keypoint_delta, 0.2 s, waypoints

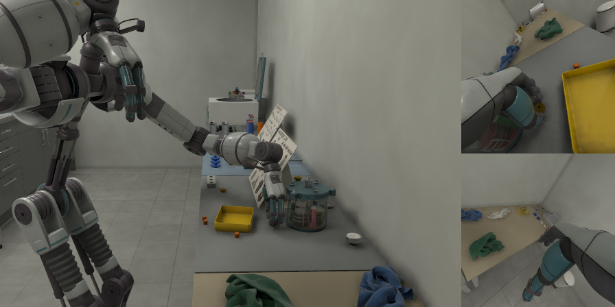R -230 119 902, 0 100 1, 51 1 -86, 119, tips 21 -14 152, 30 130 154, 6 130 155. L 161 586 1394, -1 100 0, -27 0 96, 36, tips 21 -30 153, 34 -86 155, 9 -86 154. Base. Camera 1417, 0 24 97, 100 -1 0

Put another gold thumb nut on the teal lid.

R500500500t500500500i500500500m500500500 L500509500499501504502501495t500500500i500500500m500500500 B500500500
